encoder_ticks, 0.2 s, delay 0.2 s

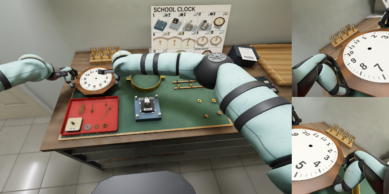R joints 91 17 -86 66 72 -62 104, 603 96 46, -4 25 -97, 100 0 -4, 18, tips 13 18 90, 14 61 92, 5 37 62. L joints 69 70 -73 89 85 -44 59, 600 288 46, -5 -25 -97, -100 0 5, 18, tips 13 -18 90, 14 -61 92, 5 -37 62. Torso joints 226. Base. Head -5 46. Camera 149 -4 520, 58 -6 -81, -8 -100 1
3088,2247,1069,2796,2868,1345,3230,18,13,18,90,14,61,92,5,37,62,2835,2847,1215,3058,3018,1543,2717,18,13,-18,90,14,-61,92,5,-37,62,226,0,0,2048,1992,2570

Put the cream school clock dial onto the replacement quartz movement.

3094,2387,1067,3019,2865,1285,3325,18,18,18,91,14,62,92,6,37,62,2861,2865,1216,3210,2921,1457,2935,18,17,-18,91,14,-60,91,5,-37,62,227,0,0,2048,1992,2570
